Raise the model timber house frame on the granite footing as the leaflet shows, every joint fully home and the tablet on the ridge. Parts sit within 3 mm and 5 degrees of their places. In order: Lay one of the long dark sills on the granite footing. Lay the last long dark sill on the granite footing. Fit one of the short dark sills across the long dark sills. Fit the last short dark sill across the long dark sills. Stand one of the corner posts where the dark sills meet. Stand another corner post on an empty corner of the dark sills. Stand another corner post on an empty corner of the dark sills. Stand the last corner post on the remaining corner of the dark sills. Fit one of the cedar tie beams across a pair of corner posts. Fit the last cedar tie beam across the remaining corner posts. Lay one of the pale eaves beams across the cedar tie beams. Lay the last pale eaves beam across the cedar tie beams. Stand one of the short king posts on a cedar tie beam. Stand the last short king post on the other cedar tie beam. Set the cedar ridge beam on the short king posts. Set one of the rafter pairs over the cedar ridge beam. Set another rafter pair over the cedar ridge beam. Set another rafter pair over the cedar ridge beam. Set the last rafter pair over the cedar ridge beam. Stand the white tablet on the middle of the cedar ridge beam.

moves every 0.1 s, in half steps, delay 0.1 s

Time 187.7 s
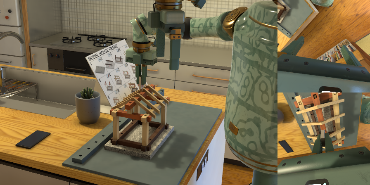C520 R501614599500600500591500459009e550570653 L515559478500600500521500402110e566506428

hold
R500502500
R502508501497500501500
R502512501
R503514499
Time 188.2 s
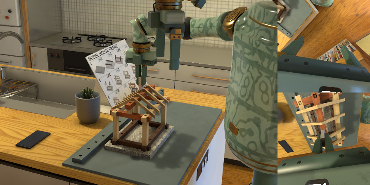C520 R501615599500600499591500459009e550571653 L515559478500600500521500402110e566506428

R501514498
R500514500
R500512500
R500512500
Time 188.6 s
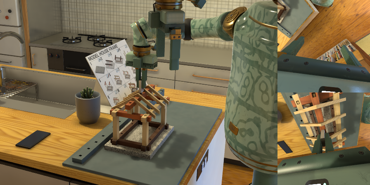C520 R501618599500600498591500459009e551572653 L515559478500600500521500402110e566506428

R500510500
R500504500
hold
hold
R502498501500500500514
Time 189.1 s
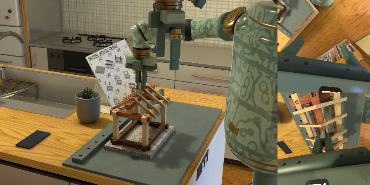C520 R501620599499600498591500459009e551572653 L515559478500600500521500402110e566506428

hold
hold
hold
R500488500
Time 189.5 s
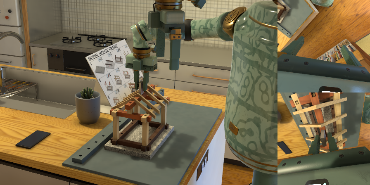C520 R501620599500600498591500459023e551572653 L515559478500600500521500402110e566506428

R500468500
R501450503
R504438506
R510442519
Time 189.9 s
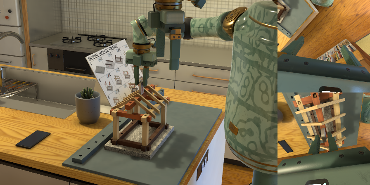C520 R501614599499600499591500459023e551570653 L515559478500600500521500402110e566506428

R520454541
R529464561
R537468576
R537470576
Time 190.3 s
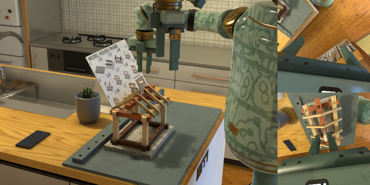C520 R504605605499600499591500459023e557561658 L515559478500600500521500402110e566506428

R533472569501500498500
R526484554
R516502538
R509510522
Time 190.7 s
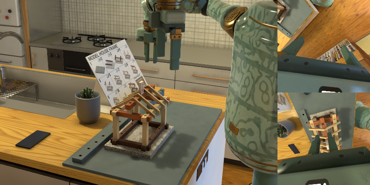C520 R511599621500600499591500460023e573546662 L515559478500600500521500402110e566506428

hold
hold
hold
hold
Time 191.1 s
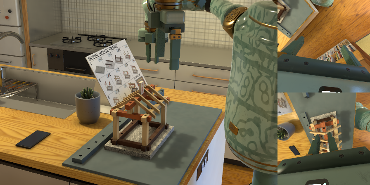C520 R512600624500600499592500460023e575543662 L515559478500600500521500402110e566506428

hold
hold
hold
hold
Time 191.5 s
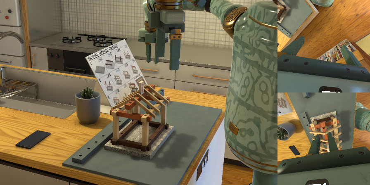C520 R512600624500600499591500460023e575543662 L515559478500600500521500402110e566506428

hold
hold
hold
hold
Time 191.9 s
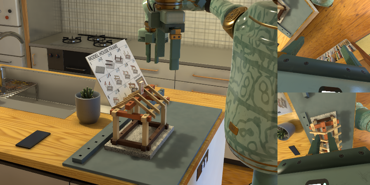C520 R512600624500600499591500460023e575543662 L515559478500600500521500402110e566506428

done
